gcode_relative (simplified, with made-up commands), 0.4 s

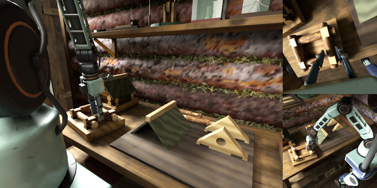R 428 337 95, 17 13 -98, -18 -97 -16, 46. Base. Camera 3 -214 391, 78 55 -29, 57 -82 -1

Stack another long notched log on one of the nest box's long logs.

G91 G1 X20.9 Y-45.2 Z41.1 A-1.7 B-0.8 C9.0 S45.6
